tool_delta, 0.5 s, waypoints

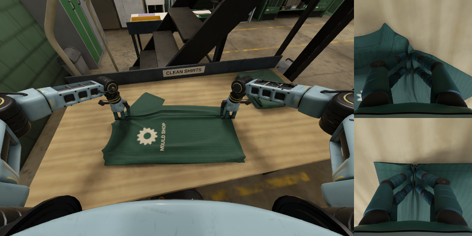R 284 554 415, 0 100 1, 1 1 -100, 4, tips 18 -8 133, 19 12 132, -19 13 132, -19 -10 133. L -305 556 412, 0 100 0, -1 0 100, 6, tips 18 4 131, 19 -19 131, -19 -23 131, -19 12 131. Base. Head 0 54. Camera 572, 0 81 58, 100 0 0

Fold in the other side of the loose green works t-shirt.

R501500504499500500496t500530481i500459470m500460471r500542468 L500500504500500500494t500474483i500539476m500539479r500462475 B500500500 E499500
